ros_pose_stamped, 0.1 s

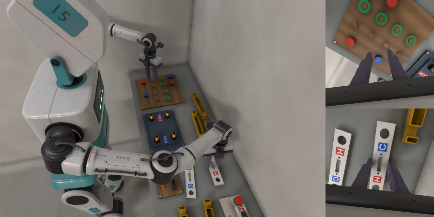R 598 -119 23, 1 0 -100, 100 8 1, 39. L 356 429 108, 0 0 -100, 75 -66 0, 39. Base. Camera 325 -643 991, 6 68 -73, 99 -10 -2
right_pose: {position: {x: 0.5983, y: -0.1193, z: 0.0233}, orientation: {x: 0.679, y: 0.734, z: 0.000, w: 0.004}}
right_gripper: {position: 0.0391}
left_pose: {position: {x: 0.3556, y: 0.4286, z: 0.1078}, orientation: {x: -0.911, y: -0.413, z: 0.000, w: 0.001}}
left_gripper: {position: 0.0393}
base: {forward: 0.0000, left: 0.0000, turn_left: 0.000}

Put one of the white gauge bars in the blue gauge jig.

right_pose: {position: {x: 0.5908, y: -0.1078, z: 0.0607}, orientation: {x: 0.591, y: 0.807, z: 0.001, w: 0.004}}
right_gripper: {position: 0.0291}
left_pose: {position: {x: 0.3554, y: 0.4287, z: 0.1078}, orientation: {x: -0.911, y: -0.413, z: -0.001, w: 0.000}}
